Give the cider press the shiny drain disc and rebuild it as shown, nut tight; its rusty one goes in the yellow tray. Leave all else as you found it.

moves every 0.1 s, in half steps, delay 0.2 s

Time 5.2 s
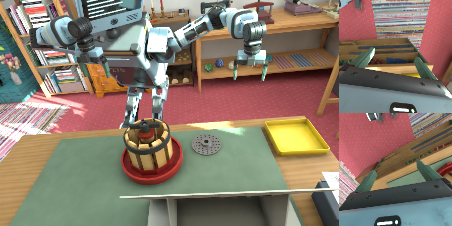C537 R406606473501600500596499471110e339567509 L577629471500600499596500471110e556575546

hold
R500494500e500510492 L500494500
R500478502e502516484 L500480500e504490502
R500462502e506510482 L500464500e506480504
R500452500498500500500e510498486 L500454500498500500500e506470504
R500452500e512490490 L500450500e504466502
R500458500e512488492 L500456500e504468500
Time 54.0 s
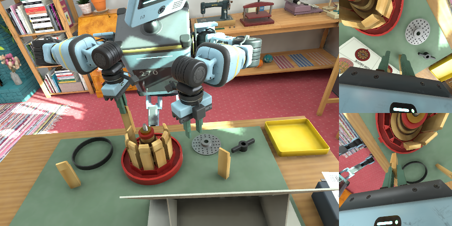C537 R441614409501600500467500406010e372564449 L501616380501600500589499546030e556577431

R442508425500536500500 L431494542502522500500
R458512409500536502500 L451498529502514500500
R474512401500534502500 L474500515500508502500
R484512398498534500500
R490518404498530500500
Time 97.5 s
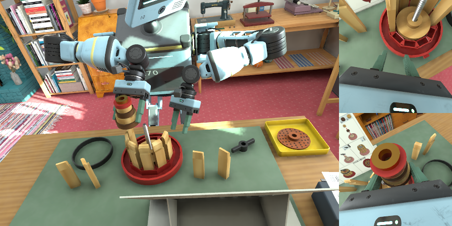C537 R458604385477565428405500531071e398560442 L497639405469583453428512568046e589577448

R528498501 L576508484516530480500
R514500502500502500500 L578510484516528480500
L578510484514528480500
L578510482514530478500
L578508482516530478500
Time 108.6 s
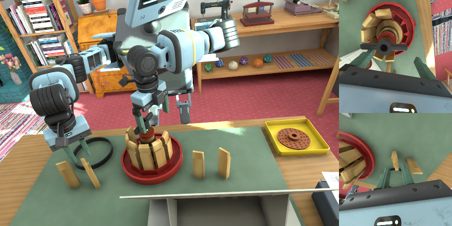C537 R418620362500600500416500445030e399578436 L471612391501600501559499581110e534562433

L500500572498490500500
L529502567500490500500
L553500545502492502500
L566500517502492502500e568492513
L566502485500490500500
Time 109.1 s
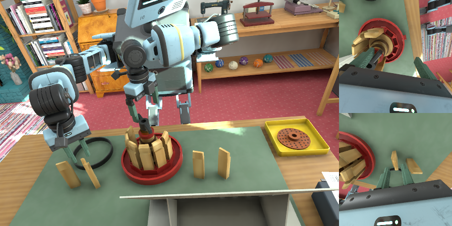C537 R418620363500600500416500445030e399578436 L470612409501600500552500586110e544558436

L551502457500490498500
L525502437502490498500
L496502430500490500500
L465502439500490500500
L441502455500490500500
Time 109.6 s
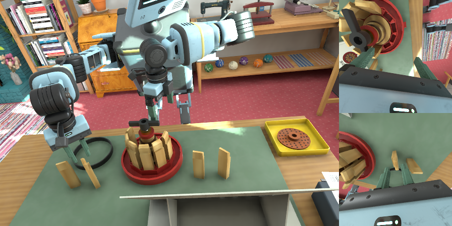C537 R419620363500600500416500445030e399578436 L482613399501600501544499590109e548560435

L426502486498490500500
L422502516498490500500
L437500545500492500500e462484509
L461500567500492500500
L496500572500490500500
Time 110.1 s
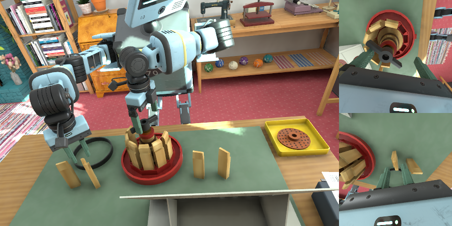C537 R418620363500600500416500445030e399578436 L465613395501600501535499594110e531561434

L523500568500490502500
L551500547500492502500
L566500521500492500500
L566502489500490500500
L553502461502490498500
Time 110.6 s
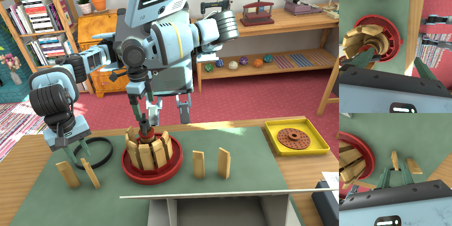C537 R418620363500600500416500445030e399578436 L469613411500600500527500596110e544556437

L529502439502490498500
L500502428500490500500e470512489
L469502435500490500500e440510487
L443502451500490500500
L426502480498490500500
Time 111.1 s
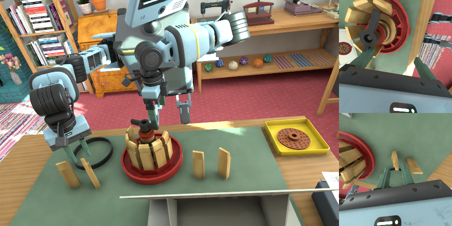C537 R419620363500600500416500445030e399578436 L477614397500600501518499598109e542559435

L422502510498490500500
L435502541498492500500
L457500561500492500500
L490500570500492500500
L518500570500490502500
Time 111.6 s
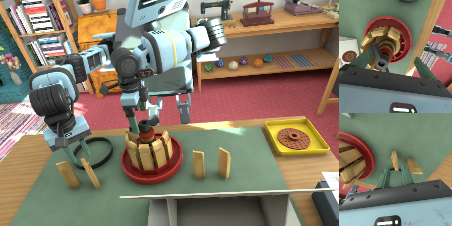C537 R418620363500600500416500445030e399578436 L459614399501600500508500600110e527559435

L545500551500490502500e562472513
L565500525500490500500
L566500491502490500500
L557502463502490500500
L535502439500490498500
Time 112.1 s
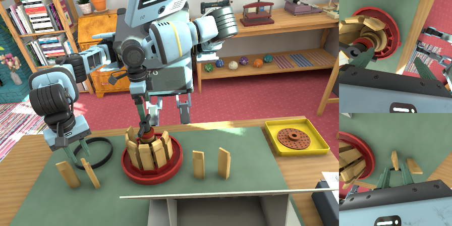C537 R418620363500600500416500445030e399578436 L469614411500600500499500600110e543554437

L506502428500490498500
L473502433500490500500
L449502445500490500500
L437502469500492500500
L438502491498492500500
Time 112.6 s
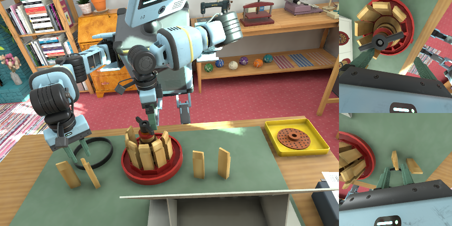C537 R419620363500600500416500445030e399578436 L470615395500600501490499599110e534560434

L452500505498490500500
L468500509498492500500
L484500506500496500500
hold
hold
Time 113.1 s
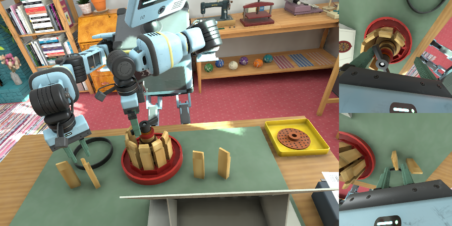C537 R419620363500600500416500445030e399578436 L458615394501600500482500598110e523561435

hold
L518502486500502500500
L533504471500506500500
L541506469
L537508475
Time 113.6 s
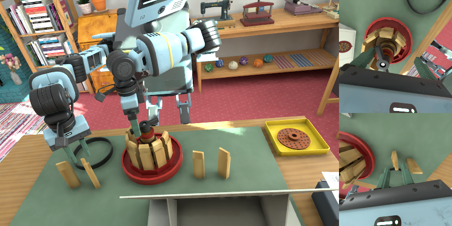C537 R418620363500600500416500445030e399578436 L461615391501600501483499599110e525562434

L524504485
L508502496
hold
L500500500500500500460
L500500500500500500460
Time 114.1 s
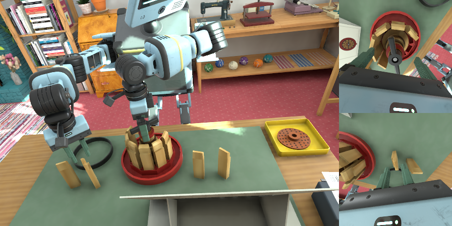C537 R418620363500600500416500445030e399578436 L466616388501600501484499599110e528563433

L500500500500500500460
L500500500500500500460
L500500500500500500460
L500500500500500500460
L500500500500500500460
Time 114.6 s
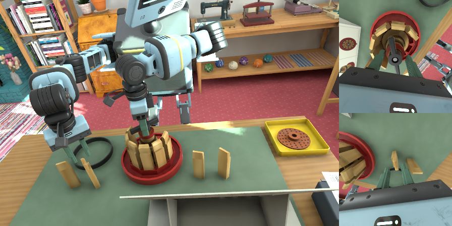C537 R418620363500600500416500445030e399578436 L466616388501600501484499599044e528563433

L500500502500502500469
L500500502500508500500e498494502
L498500502500542500500e500498502
L498500502500578500500
L498500502500596500500
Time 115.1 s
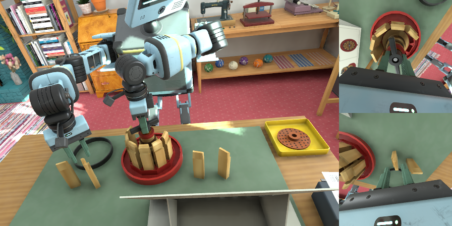C537 R418620363500600500416500445030e399578436 L466616387501600501498499600031e528563433

L500500502500596500500
L500500502500576500500
L498500500500554500500
L500500500500544500500
L500500500500540500500
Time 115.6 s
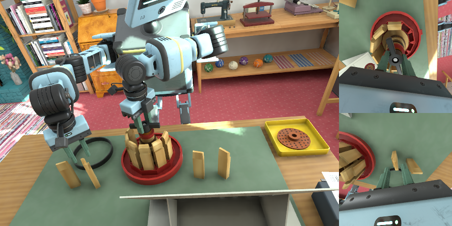C537 R419620363500600500416500445030e399578436 L466616387501600500563499577033e529566432

L500500500500540500500
L500500500500538500500
L498500502500528500500
hold
hold
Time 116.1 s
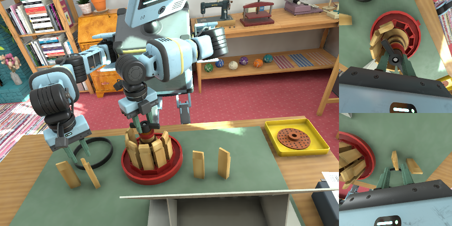C537 R419620363500600500416500445030e399578436 L466616387501600500581499558034e529567432

hold
hold
R500512500 L498500500502508500516
R500526500
R498534500 L500500500500508500500
R498534500 L502498500
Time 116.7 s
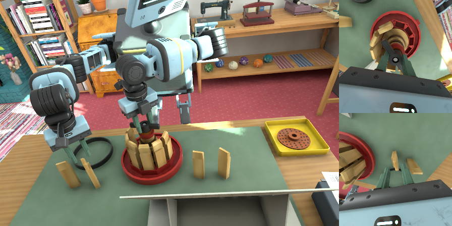C537 R419622363500600500416500445030e398579436 L466616388501600501583499556045e529567432

R500532500 L502480500
R500528500500498500470 L502462500500500500500
R498516502 L506458496500496500500
L514464492500494500480
L532480483500486500500e512486504
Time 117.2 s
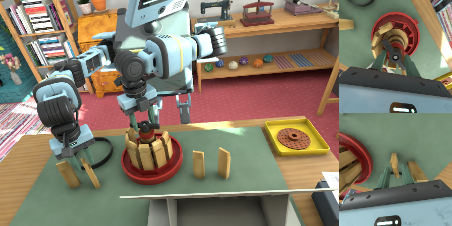C537 R418630363500600500417500444021e395583436 L466611388501600500584499554050e528565433

L549496475500476500500e526492501
L563506467500470500500
R502496500 L569512462500468500500
R502480504 L569516462500466500500
R502462514500496500500 L569522462500466500500
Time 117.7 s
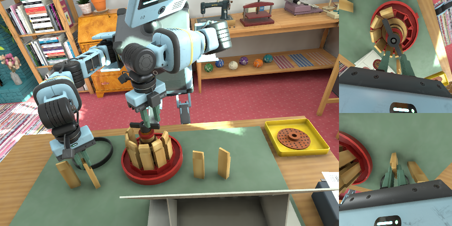C537 R418630363500600500417500444010e395583436 L478608381500600501572499570030e535564433

R505460538500488500500 L569524464500466500500
R507466560500480500500 L567528465500466500500
R510476580500474498500 L565528467500468498500
R512482592502472498500 L563528467500470498500
R516486600502470500500 L551524471498476500500
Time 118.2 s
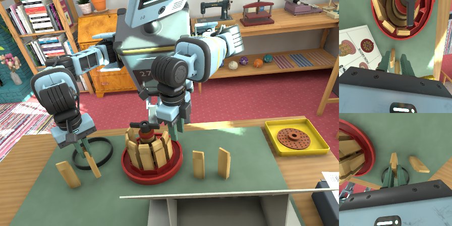C537 R420622373500600499424499436010e381578441 L497615370500600501545499589030e544568431

R518488604502466500500e441490531 L540518479498482500500
R530488599502464500500e459490525 L524508487500488500500
R544488587502464500500e480490514
R564490569502464500500 L500502500
R583488550502464500500
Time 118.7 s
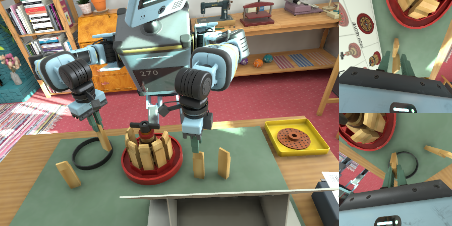C537 R427618399500600499447500415010e368576448 L508620364500600501528499596030e546571431

R597488536502464500500
R603488526500464498500
R605490522500466498500
R602492520500468500500
R582498516500474500500e568492485
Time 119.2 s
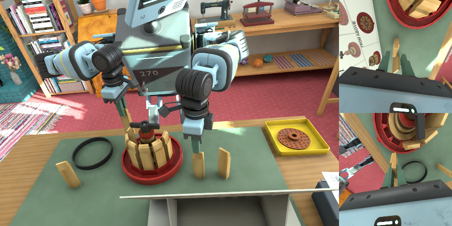C537 R451615410500600500479500402010e384573441 L508620364500600501529499596030e546571431

R558504511500480498500e548494491
R530504505500488498500
R510502502
hold
R500500500
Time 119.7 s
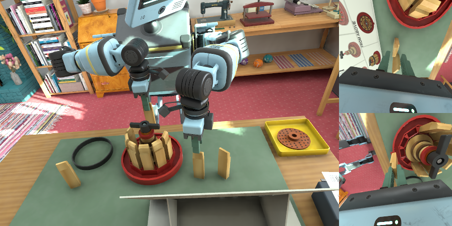C537 R468615413501600500498500400010e395572438 L508620364500600501529499596030e546571431

hold
R500502490
R499504476
R499508464502502502500
R499508462
R499510470
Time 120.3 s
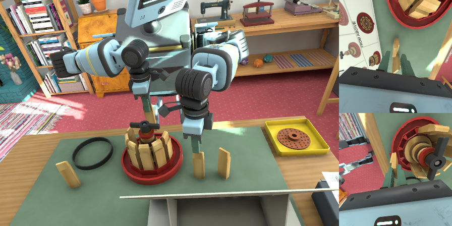C537 R468615410501600501497501400010e397573438 L508620364500600501529499596030e546571431

R498514484
R498516494
R500518498
R500520500 L500510500
R500524502 L500522500
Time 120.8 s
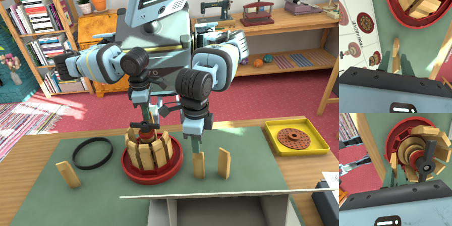C537 R468619404500600501497501400010e399575437 L508620364500600501529499596030e546571431

R500526500 L500532500
R500526500500500500520 L500534500
R500518500 L500532500
R500508502 L500530500
L500520500
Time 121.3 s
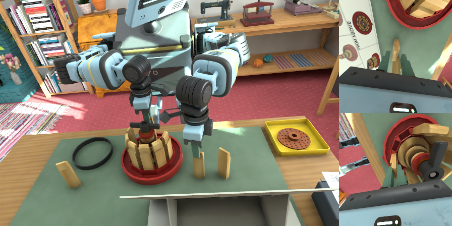C537 R468626404500600501497501400018e398578436 L508627364500600501529499596030e548575430

R500500500
hold
L498500500500502500470
hold
L500500500500500500500
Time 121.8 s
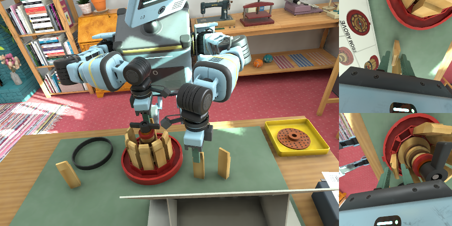C537 R468626404500600501497501400030e398579436 L508630364500600501529499596030e548576430

hold
hold
hold
R500494500
R500476500
R500456500
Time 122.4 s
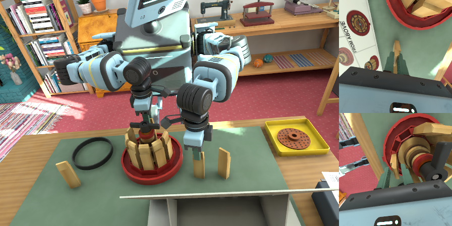C537 R468626404500600501497501400030e398578436 L508630364500600501529499596010e548576430

R496444496500498500500
R484440490 L500494500
R466444479500496500500 L498476504500504500500
R445454465500492500500 L492458510500510500500
R427474456500488500500 L488454520500518500500e504466510
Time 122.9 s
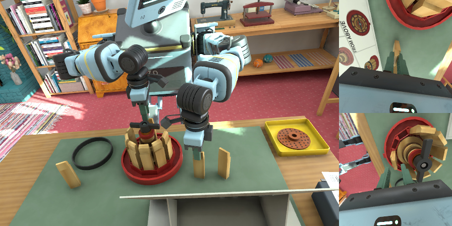C537 R465613403500600501498501400030e397572438 L508629364500600501530499596010e548575430

R419494450500488500500 L485460528500526500500e510466512
R415510448500488500500 L481468532500532500500e514478510
R415516446500488500500 L479478536500534500500
R415518446500488500500 L479486536502534500500
R417518448498486500500 L481488536502534500500
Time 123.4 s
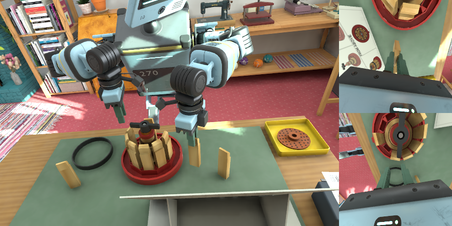C537 R444610390500600501509501400030e387573440 L504619371500600500550500586010e551568433

R417520448498486500500 L481490536500534500500
R417520448500488500500 L479492536500534500500
R417520448500488500500 L479496536502534500500
R417522448500488500500 L479496536502534500500
R417522448498488502500 L481496536500534500500
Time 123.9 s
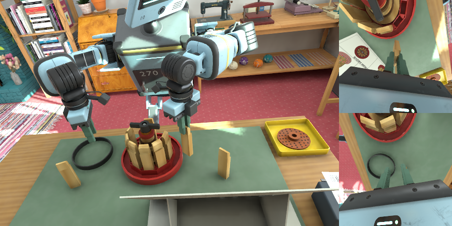C537 R420615376501600501521500402030e382577440 L498616382501600500576499565010e555566434

R425518454498488502500 L481496536500534500500
R443512463498490500500 L479496536500534500500
R463508475500494500500 L481496532500530500500e502490504
R482504486 L487498526500524500500
R496502496 L492498518502516500500
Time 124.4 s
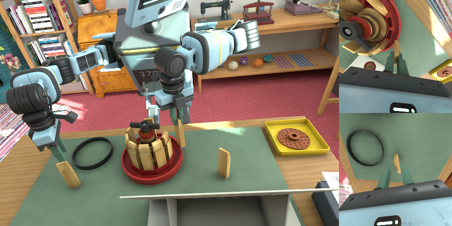C537 R401620364501600500531500405030e388579438 L493615392501600500593499538010e557565435

L496500508502508500500
hold
hold
hold
R500512500 L486504496
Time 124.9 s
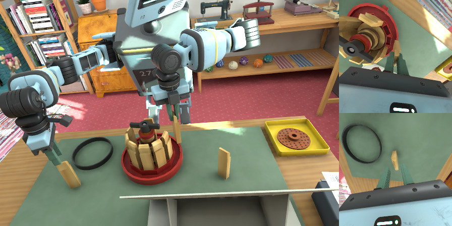C537 R399620363500600500531500405030e389579438 L491615395501600501596499528010e557564435

R500526500 L470506493
R498534500 L462506489
R500534500 L464506489
R502532500500498500500 L476512493
R502526502500498500470 L490516496
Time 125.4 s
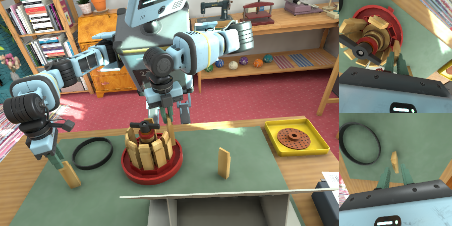C537 R399627363500600500531500405030e386583438 L484616393501600501596499528010e549565433

R500516500 L498518498
R500506500 L498518500
L498520500
L500524502
L500528502
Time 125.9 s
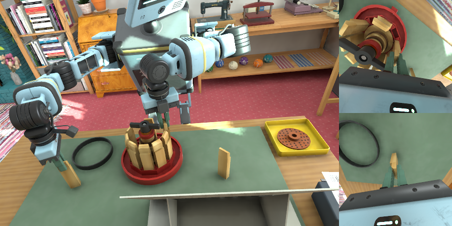C537 R399630363500600500532500405010e385585438 L482621392501600501596499528010e548568432

R500496500 L500526500500500500520
R504480506 L500516500
R510464514500498500500
R525458533498496500500
R539462555500492500500 L502496500
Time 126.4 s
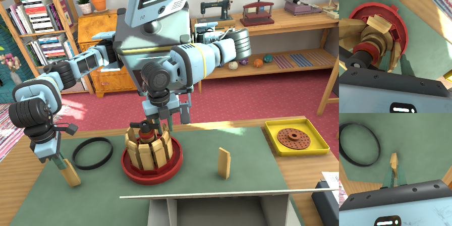C537 R401626364500600500532500405010e384583439 L482626393501600500596499528030e549570431

R550470571500490500500e449482525 L500478500e500500500
R558478577502490500500 L500456500e494472508
R562484581502490498500 L500442500
R566488579502488498500 L502434498
R572490572502488500500 L512444492500496500500
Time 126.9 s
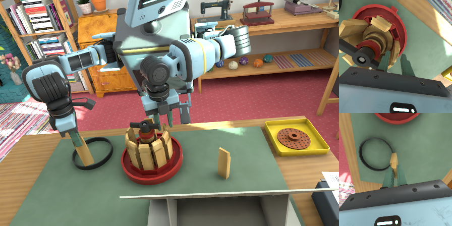C537 R415619383500600500541500409010e371579445 L483618392501600500596499528030e548565433

R579490564502488500500 L528460481500492500500
R585490558500488500500 L555484467500484500500
R589492554500488500500 L575504454500478500500
R589492550500488498500e540486485 L585518450500474500500
R583492546502490498500e546482485 L587524448500474500500
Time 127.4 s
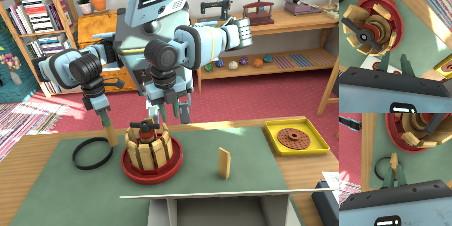C537 R437616400500600500551500414010e375577444 L493609385501600501592499539030e552564434

R565494537502492500500 L587526446500474500500
R547496525500494500500 L587526448500474500500
R522498514 L585526448498476500500
R506500504 L581524450498476500500
L565520461500480500500
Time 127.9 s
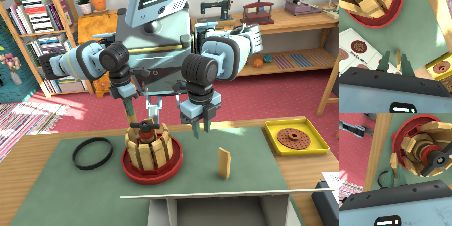C537 R453615409500600500556500417010e384574441 L517616370500600501580499560030e560570434

L545514473500486498500
L522506486
L506500496498498500500
hold
L500500500
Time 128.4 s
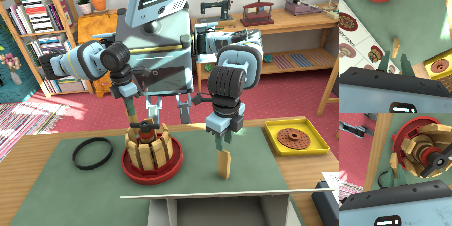C537 R453615409501600500556500417010e384574441 L527620364500600501573499569030e560573433

hold
hold
L498500500
L498500500
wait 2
R510502488
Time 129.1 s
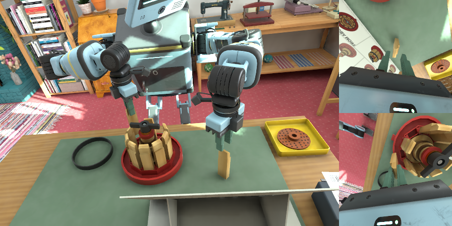C537 R453615409501600500556500417010e383574441 L527620364500600500573499569030e560573433

R517504476
R521508470
R521510470 L500502500
R516512480502500500500 L500512500e498496498
R508514490 L500526500e502504498
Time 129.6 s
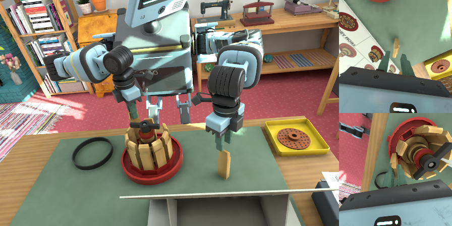C537 R457617403500600501556500417010e390575439 L527620364500600500573499569030e560573433

R502516496 L500532500
R500518500 L500534498
R500522500 L500532498
R500524500 L500530500500500500470
R500528500500500500500 L500518500
